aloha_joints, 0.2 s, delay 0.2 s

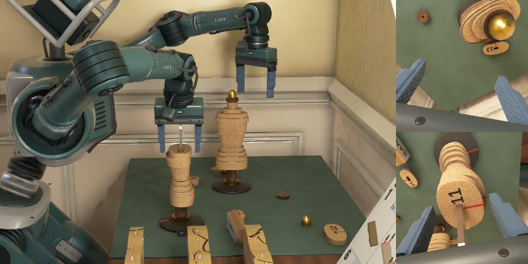R joints 141 51 -123 129 126 -66 156, 328 -143 198, 1 26 -97, -100 3 0, 70. L joints 117 21 -100 65 -67 101 -92, 539 131 271, 0 0 -100, -70 72 0, 92. Torso joints 272. Base. Camera 318 -1600 644, 4 96 -27, 100 -4 0
[2.037, 0.368, -1.742, 1.142, -1.176, 1.754, -1.599, 0.83, 2.468, 0.894, -2.154, 2.247, 2.197, -1.149, 2.714, 0.64, 0.272, 0.000, 0.000, 0.000]

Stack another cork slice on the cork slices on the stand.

[2.037, 0.366, -1.742, 1.139, -1.176, 1.756, -1.600, 0.83, 2.475, 0.899, -2.139, 2.076, 2.250, -1.348, 2.391, 0.64, 0.271, 0.000, 0.000, 0.000]
